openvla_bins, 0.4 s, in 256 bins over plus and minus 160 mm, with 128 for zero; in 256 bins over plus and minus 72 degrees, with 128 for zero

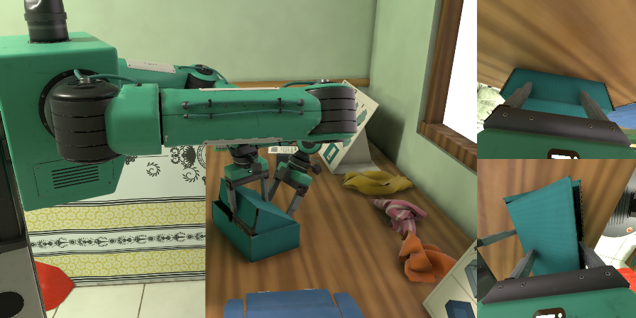R 30 120 1201, 9 90 42, -88 27 -39, 88. L 116 138 1273, -43 90 11, 47 32 -82, 99. Base. Camera 674, -1 -93 -38

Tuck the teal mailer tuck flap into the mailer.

126 130 128 126 126 131 203 128 128 128 128 128 128 230 128 128 128
